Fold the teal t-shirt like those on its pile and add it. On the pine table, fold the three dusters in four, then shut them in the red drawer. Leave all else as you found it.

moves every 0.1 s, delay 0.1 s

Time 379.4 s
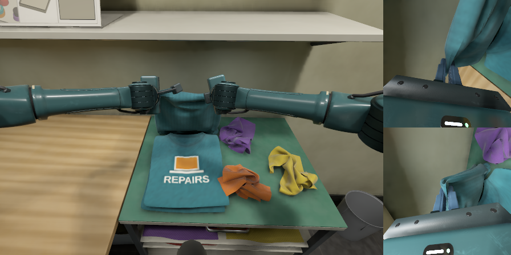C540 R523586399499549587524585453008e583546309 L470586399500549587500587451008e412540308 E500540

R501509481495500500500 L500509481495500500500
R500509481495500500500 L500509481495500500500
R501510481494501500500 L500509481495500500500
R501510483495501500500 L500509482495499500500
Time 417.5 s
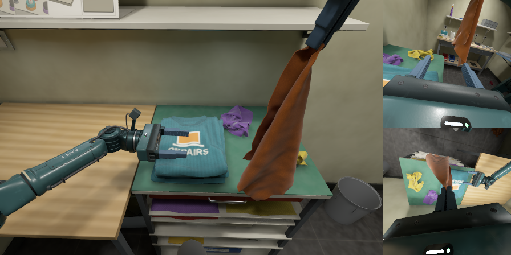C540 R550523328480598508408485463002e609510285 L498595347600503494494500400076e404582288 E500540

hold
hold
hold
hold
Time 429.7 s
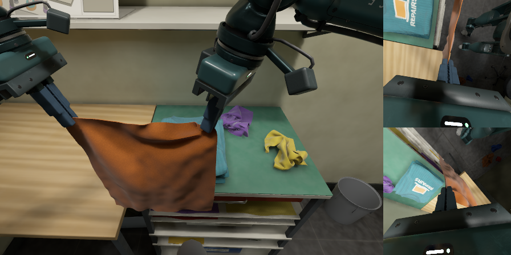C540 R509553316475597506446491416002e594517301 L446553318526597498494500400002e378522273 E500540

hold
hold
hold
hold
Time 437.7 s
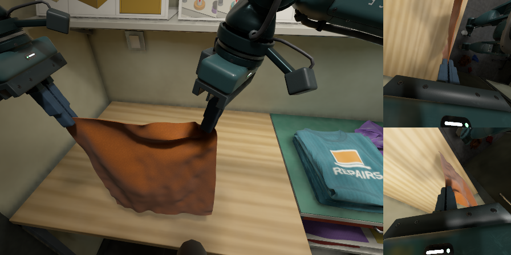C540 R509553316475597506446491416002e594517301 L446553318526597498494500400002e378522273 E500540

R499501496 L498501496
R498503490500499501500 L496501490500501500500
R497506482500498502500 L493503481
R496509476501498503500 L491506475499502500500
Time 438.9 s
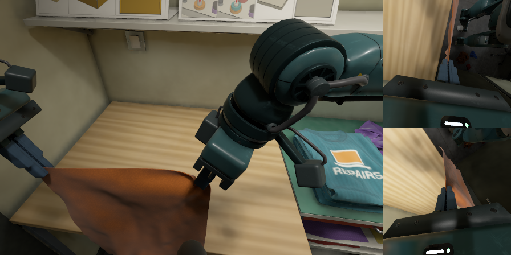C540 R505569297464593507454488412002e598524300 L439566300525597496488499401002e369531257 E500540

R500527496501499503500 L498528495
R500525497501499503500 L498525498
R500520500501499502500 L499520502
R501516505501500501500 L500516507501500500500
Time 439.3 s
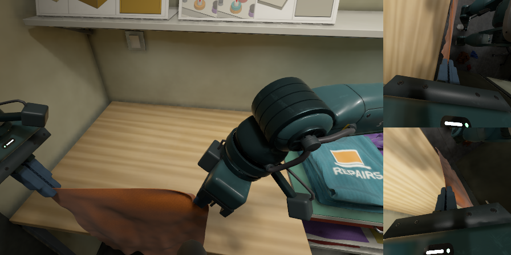C540 R505580295459591507456487411002e601532300 L439577298525597495488499401002e368535253 E500540

R502514511501501500500 L502514515502500500500
R503513515502501500500 L503513521502500499500
R504512519502501500500 L504511526502499499500e505494516
R504510522 L504510529502499500500e507494521
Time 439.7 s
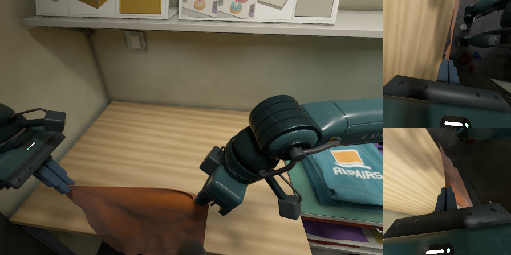C540 R506586301459591510455489412002e603536299 L440584305526596497488501401002e369536257 E500540

R504510523501501500500 L504509530503500500500
R504510522 L504510528
R503510521501502500500 L504510526502500500500
R503510520501504500500 L504510524502500500500
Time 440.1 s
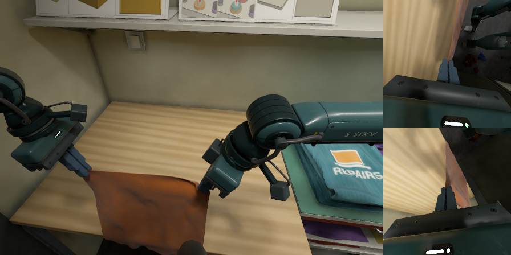C540 R508591311459590511453490412002e604540298 L442588318526596500488503401002e372534266 E500540

R504510520500504500500 L503510523
R504509521500503500500 L503510523501500500500
R503510521500503500500 L504510524502500500500
R503510521500504500500 L504509524e508499514
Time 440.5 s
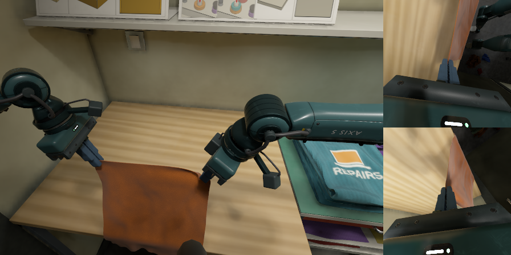C540 R509595320459590514449490415002e604542298 L443593329526596502488505401002e376535274 E500540

R503509522500504500500e499501502 L503509524502499499500e510499516
R503509523500503500500 L503509524
R503508524500503500500 L503509524502500500500
R504509523499504500500 L503509524
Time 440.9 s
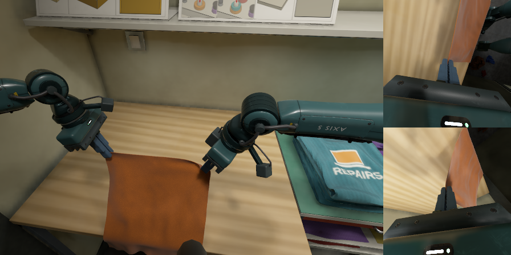C540 R511600330460590515444489418002e603544299 L445597340527596504488507401002e380535281 E500540

R504509524500504500500 L504509524501500500500
R504509524500504500500 L504508525502500499500
R504508525500504500500 L504508524
R503508526500503501500 L503508524502500500500
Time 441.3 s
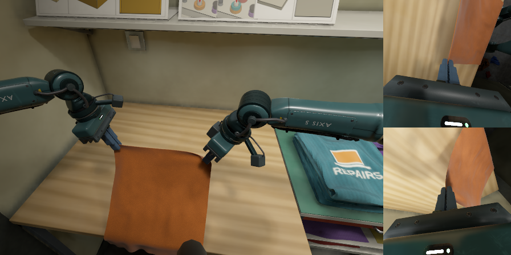C540 R513604341461591517439488421002e601546300 L446601351528596506488509401002e386537288 E500540

R503508527500503501500 L503508525
R504507527500504500500 L504508525
R504507527500504500500 L504508525502499500500
R504507526500504500500 L503507523
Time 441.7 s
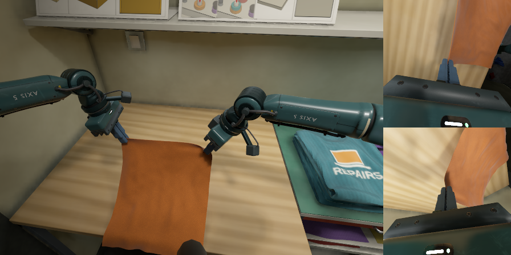C540 R514607353461590518435488425002e598548302 L448605362527596507488510401002e392539295 E500540

R503505520 L502505518502500500500
R501502513 L502503511
R501500506500501500500 L501501505
hold
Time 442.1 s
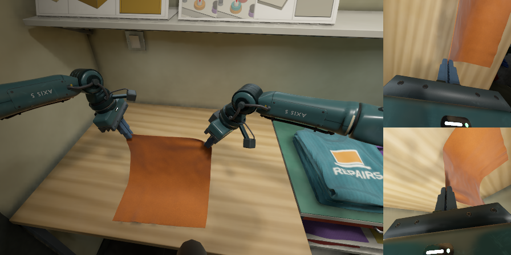C540 R515609360462590519433487427002e594550304 L449607368527596509488512402002e398541299 E500540

hold
hold
hold
hold
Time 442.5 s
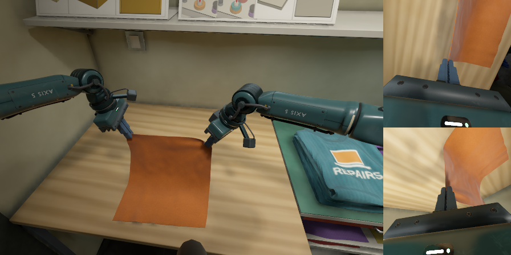C540 R515609361462590519433487427002e594550304 L449607368527596509488513402002e398542299 E500540

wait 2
R500502497501500499500 L499501497
R499504494502500499500 L499503494501500500500
R498506489503499499500 L498506488503499500500e488496492
R498508484504498498500 L498509483504499500500
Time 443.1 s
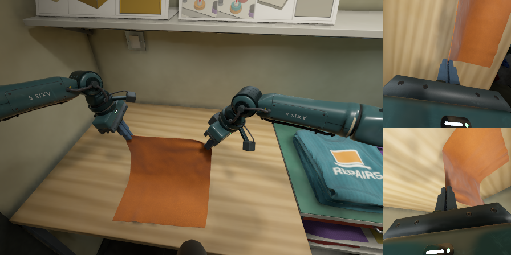C540 R515610359463590521433490426002e594550304 L449608366527596510488514402002e397542298 E500540

R498510482504498498500e507500496 L498510481504499500500
R497510482504498498500e505500497 L498511481503499500500
R498510483504498498500e505501497 L498511482503499500500
R498511483505498498500 L498512482504499500500
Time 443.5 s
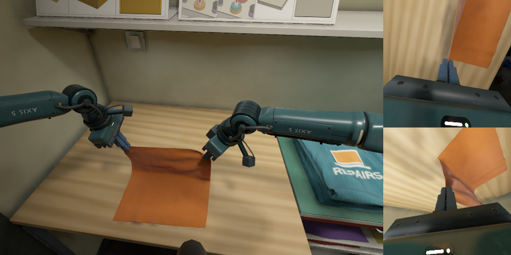C540 R514614351465590526435496424002e597550302 L448612358527595516490520402002e390541293 E500540

R498511484505498498500 L498511482504499500500
R498512483504498498500 L498512482503499500500
R498512483504498498500 L498512482503499500500
R498511485505498498500 L498512483504499500500
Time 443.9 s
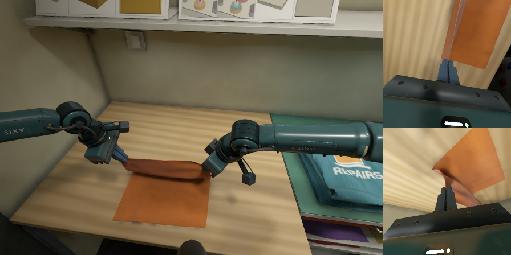C540 R513619343467589531438504422002e599552301 L447618350526594522491525404002e385542287 E500540

R498512485505498497500 L498513484504500500500
R498513485504499497500 L497514484504500500500
R498513486505498498500 L497514484504500500500
R498513486505498497500 L498514484504500499500
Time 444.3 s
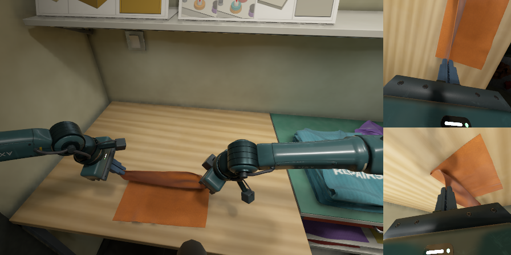C540 R512625337469588537440512421002e598556300 L446623343526592528492531405002e380544281 E500540

R498513486505498497500 L498514485504500499500
R498514487505498497500 L498515485504500499500
R499514487505498497500 L498515485504500499500
R498514487505498497500 L498516485504500499500
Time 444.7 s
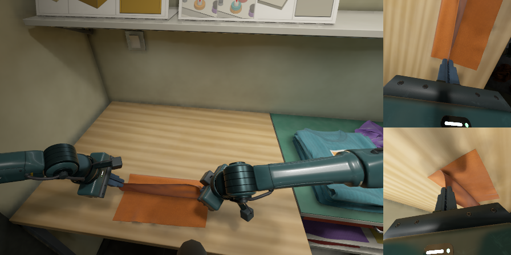C540 R511631331472586542443521420002e597561299 L445630336527590534492537407002e377547276 E500540

R498514487505498497500 L498515485504500499500
R498514487505498497500 L498515485504500499500
R498514486504498497500 L498515485504500500500
R498515485504498497500 L498515484504500500500
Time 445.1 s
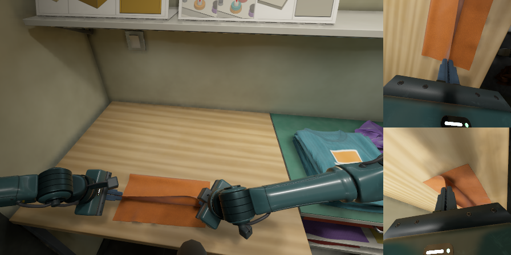C540 R510637325474584548447529421002e595566299 L444637329529587539493543410002e375551271 E500540

R498514485504499497500e491510500 L498514484503500499500
R498514485503499497500e481492513 L498514485503500499500
R498510490502499497500e472474524 L498511489
R501506496502500497500e472469523 L499506494502500500500
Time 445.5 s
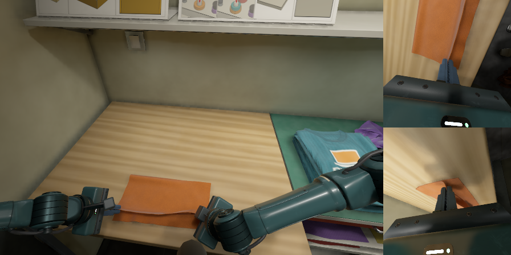C540 R509643318477582552450535421002e590569301 L443643323529585544493547412002e373555267 E500540

R503504498e483480513 L500503497
Re495493504 L500501499
hold
hold
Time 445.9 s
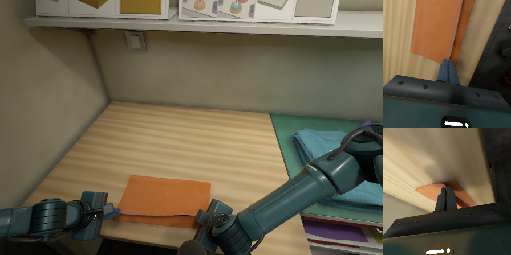C540 R509644317478582553450537422002e582560307 L443644322529584545493549413002e373556265 E500540

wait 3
R501501498499500500500 L500500499
R501502495497499501510 L500501497499499500510
R501503493496499502504 L499502496499499500504
R500501494496499502500 L500501496499500500507
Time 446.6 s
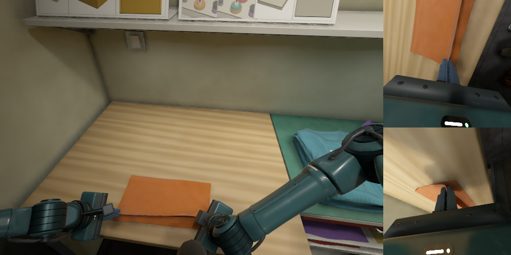C540 R509645316477583551450535421007e583560307 L443644321529585544494548413002e373556265 E500540

R499500496496499502500 L500500497498500500500
R499500499496500502510 L500500499498500501509
R500500500496500501500 L500500500498500501500
R500499500497500501510 L500499500497500500506
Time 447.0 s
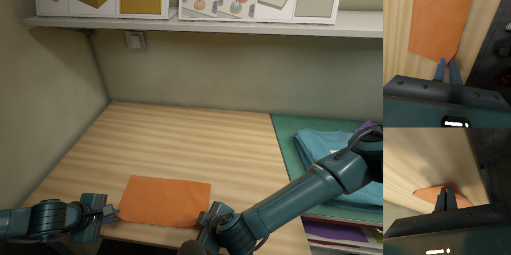C540 R509645314474585546450529418008e585559306 L443645320528586542493546411012e373556265 E500540

R500499499497500501500 L499499500497500500500
R500499498496500501500e506500498 L500499498497500501500
R501500493494500502500 L499500493494500501500e501494505
R503500487491501502504 L498500489491500501503
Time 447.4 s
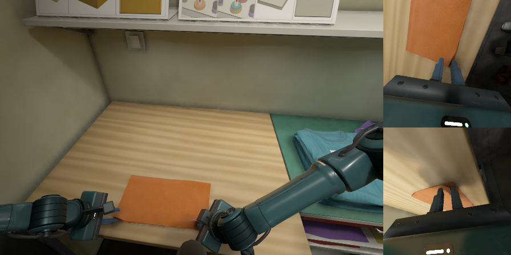C540 R509644314473587542450524417018e586558306 L443644319528588539493542409018e373555266 E500540

R505500482488502502500 L496500485490500502500
R506500480488503503500e513499494 L496501482489500502500
R509498486489505502500e515499493 L496499488490499502500
R512495493489508501505 L497496495492498501505
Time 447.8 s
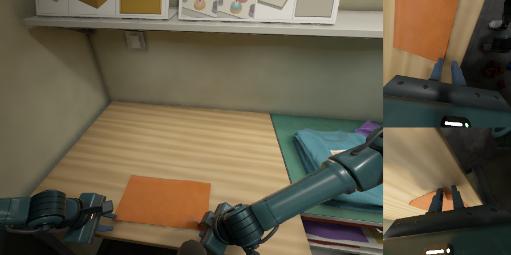C540 R511644307470591528447509416022e591557304 L441645313526593525492528404021e373552267 E500540

R514490499489510500500 L497493499493498501500
R516485502489511500503 L497488501493498501503
R518479505490511500500 L498483502494497500500
R520475508490511500500 L498480503494497500500
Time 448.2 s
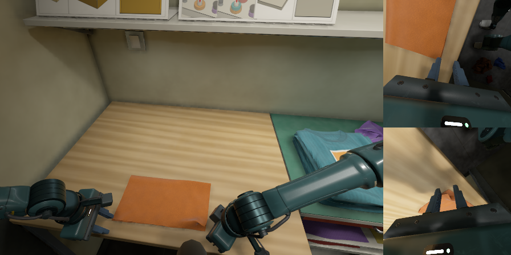C540 R517640305472595517435494424030e597552302 L440641312523596514495516401029e373550269 E500540

R522470513490512500500 L498477505494498501500
R523469516490511500503 L497476506494498501503
R518476513493508500500 L498481505496498500500
R511484509495505500500 L499488504497499500500
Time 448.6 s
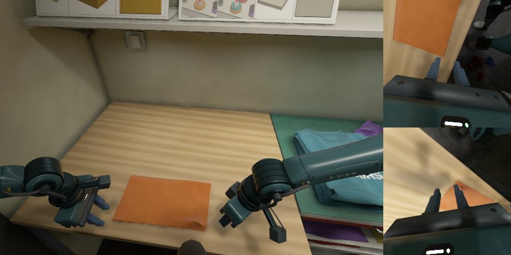C540 R527627310474596507424484438033e606540297 L439631313522597507499507400032e373546268 E500540

R505493504 L499495503
hold
hold
R500500500 L500500499
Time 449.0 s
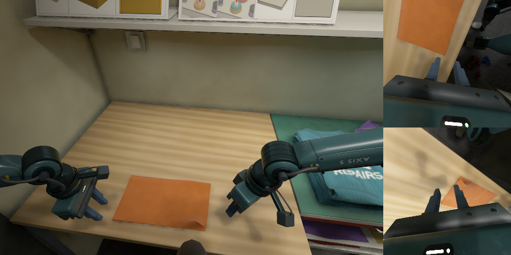C540 R530623313474596504421481442033e609537294 L438628315522597504500505400032e373545269 E500540

R501500500500501500500 L501500500500499500500
R504499500500503500500 L504499501500497501500
R510497499500505499503 L510499502500494501503
R519494497499510499500 L520498504499490502500e510499520
R526492495499515499500 L528497506498485502500e515499528
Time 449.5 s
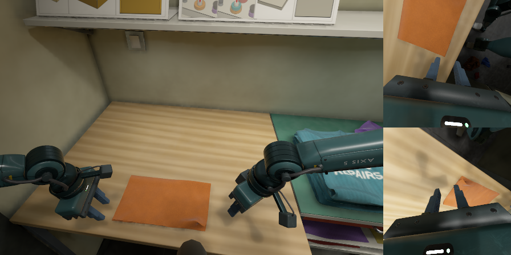C540 R532623313475597505418481445035e610537293 L441628315521598505505505400035e374545270 E500540

R529491496499517499500 L532496507498483502500e518501530
R528491495499517498503 L531497506499483503503e522502531
R527491495499517498500 L531498506499483503500
R527492495499517498500 L530498506498483503500
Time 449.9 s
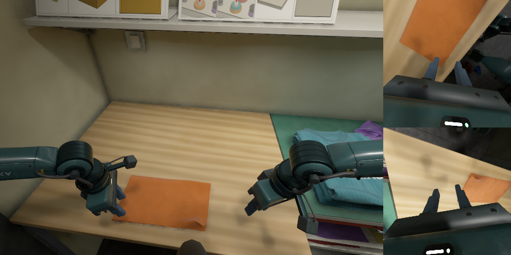C540 R544619311478597509407482467039e620535282 L454626318515599508528503404038e382545284 E500540

R527491495499517499500 L531498506498483502500
R526492495499517499503 L530499505498482502503
R525492495499517498500 L530500505498482503500
R524492496498516498500 L529500505499483503500
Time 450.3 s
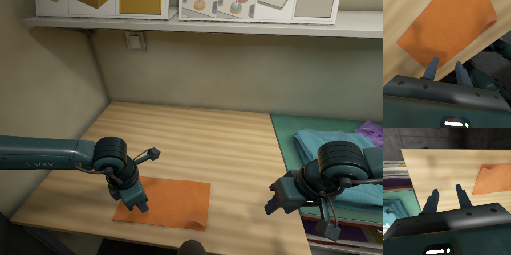C540 R556615308483598513402484493042e627535270 L467626320509599508553502415041e394548296 E500540

R523492496498516499500 L529500505499483502500
R523492495499517499500 L528500505499483502500e531502518
R523492495499516499500 L529501505498484502500
R522492495500515499503 L530503505498485502503
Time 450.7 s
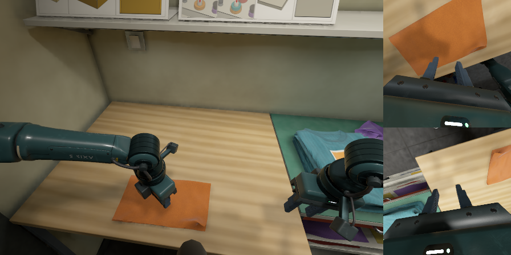C540 R566611306489598514403486519042e632537258 L480626323503600508573503432041e408550305 E500540

R521492494500515500500 L533508505499485502500
R522491494499514500500 L535513506499485502500
R521491494499514500500 L535517506499485501500
R520492494500514500500 L533519505499485501500
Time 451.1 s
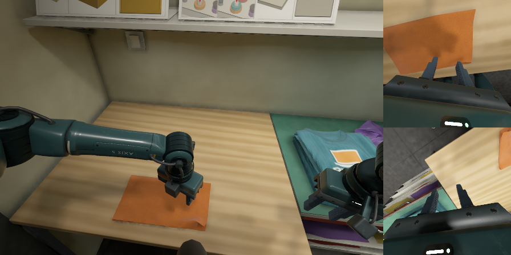C540 R576607304492598516410486541045e635540246 L495629325497600505587505451044e425554311 E500540

R519492494500514500500 L531521505499485501500
R517493494500514500500 L527520504500486501500
R514495495500514500500 L520519503500486501500
R512496496500514500500 L513518502499486501500
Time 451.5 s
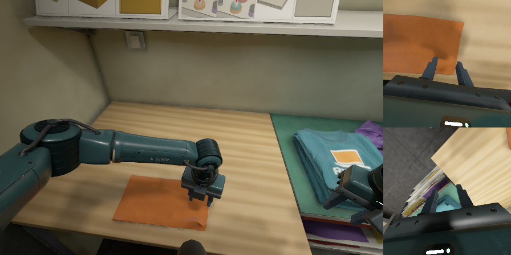C540 R585604301495598517421486559045e636543235 L508638327494600503596506472044e441561311 E500540

R509497497500513500500 L506515501499491501500
R507498498500511500500 L501512500500497500500
R506499498500510500500 L500512500
R504500498500509500500 L499510501
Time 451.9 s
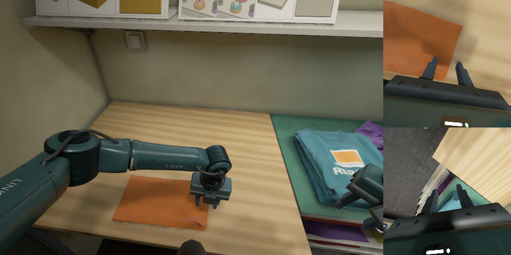C540 R589602299499598518434486574045e635544231 L512645328493600501599508485044e447566310 E500540

R502500499500507500500 L500507500
R501500500500504500500 L500504500
L500504500
hold
